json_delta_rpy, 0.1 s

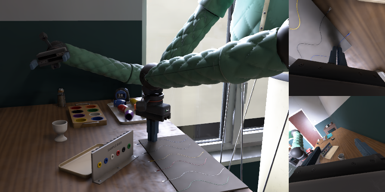R 860 -305 243, 38 92 -7, 89 -38 -24, 110. L 600 11 17, 0 0 -100, 39 -92 0, 5. Camera 1098 892 431, -45 -85 -26, -88 47 1

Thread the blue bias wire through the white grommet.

{"right": {"position": {"x": 0.0, "y": 0.1, "z": 0.0}}, "left": {"position": {"x": 1.2, "y": 3.9, "z": 3.7}, "rotation": {"roll": 0.4, "pitch": -0.1, "yaw": -0.5}, "grip": 0.02}}
